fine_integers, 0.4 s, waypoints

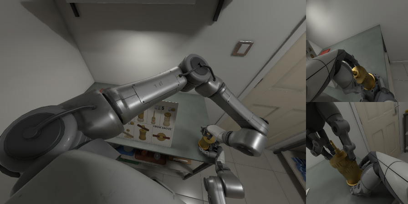R 504 -108 16, 36 77 -52, 91 -42 0, 37, tips 13 14 134, 17 87 135, 7 48 68, -11 46 60. L 508 -103 104, 1 -1 -100, -58 -81 0, 55, tips 13 -14 134, 26 -85 135, 7 -86 135, -11 -45 61. Base. Head 32 47. Camera 121 40 684, 58 36 -73, 53 -85 0
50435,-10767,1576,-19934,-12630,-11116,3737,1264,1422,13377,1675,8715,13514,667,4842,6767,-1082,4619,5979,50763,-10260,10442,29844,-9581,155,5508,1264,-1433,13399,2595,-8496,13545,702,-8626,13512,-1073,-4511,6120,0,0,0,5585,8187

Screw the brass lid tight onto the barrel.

50402,-10840,1268,-19978,-12733,-11092,2205,965,4029,12879,1915,5843,12916,668,4819,6792,-1078,4615,6025,50753,-10087,10357,23058,-21309,76,4033,1375,-3592,13081,2496,-7597,13445,679,-7739,13381,-1072,-4547,6059,4,28,-3,5583,8187
